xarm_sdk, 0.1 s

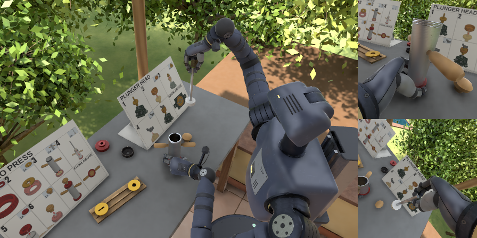R 362 -422 1203, 0 -1 -100, 99 -15 1, 3, tips 15 36 124, 23 57 125, 6 52 125, -10 42 59, -21 41 54. L 413 -224 839, 18 -75 -64, -98 -6 -21, 64, tips 18 -15 124, 21 -98 125, 1 -90 130, -10 -40 65, -22 -39 59. Base. Camera 384 550 1858, 2 -71 -70, -100 -6 3
right.set_servo_cartesian([362.1, -421.7, 1202.7, 179.6, 0.7, 81.5])
right.set_gripper_position(28)
right.move_thumb(15.4, 36.2, 124.3)
right.move_index(23.5, 57.0, 125.3)
right.move_middle(6.1, 51.9, 125.3)
right.move_ring(-9.7, 41.9, 58.9)
right.move_little(-21.1, 40.6, 53.7)
left.set_servo_cartesian([412.6, -223.8, 838.9, -161.9, -47.8, -100.3])
left.set_gripper_position(569)
left.move_thumb(17.9, -14.7, 124.4)
left.move_index(20.5, -98.3, 125.3)
left.move_middle(1.3, -89.6, 130.3)
left.move_ring(-9.8, -40.2, 65.3)
left.move_little(-21.6, -39.3, 59.2)
base.move(0.0, 0.0, 0.0)

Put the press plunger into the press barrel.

right.set_servo_cartesian([372.0, -373.5, 1202.6, 179.9, 0.0, 88.5])
right.set_gripper_position(0)
right.move_thumb(14.4, 42.2, 123.4)
right.move_index(22.5, 52.7, 123.8)
right.move_middle(6.0, 50.5, 124.5)
right.move_ring(-9.8, 42.1, 58.7)
right.move_little(-20.7, 40.4, 53.7)
left.set_servo_cartesian([412.3, -224.0, 837.4, -162.5, -48.2, -99.8])
left.set_gripper_position(440)
left.move_thumb(17.6, -28.1, 123.1)
left.move_middle(1.4, -75.1, 128.9)
left.move_ring(-9.9, -40.2, 66.8)
left.move_little(-21.4, -39.3, 59.3)
base.move(0.2, 0.0, 0.0)
